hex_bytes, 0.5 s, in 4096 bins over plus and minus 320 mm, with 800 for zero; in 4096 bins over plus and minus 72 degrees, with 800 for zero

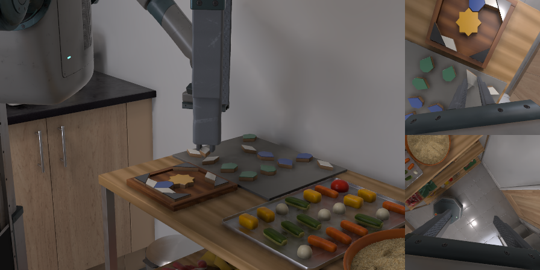R 12 155 550, 0 100 0, -10 0 -100, 128. L 14 563 1588, 1 100 1, -95 1 31, 29. Base. Camera 1487, 0 32 95, 100 -1 0

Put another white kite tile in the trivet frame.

800802801800800800000AEF9758237F6803A98CB8800800800
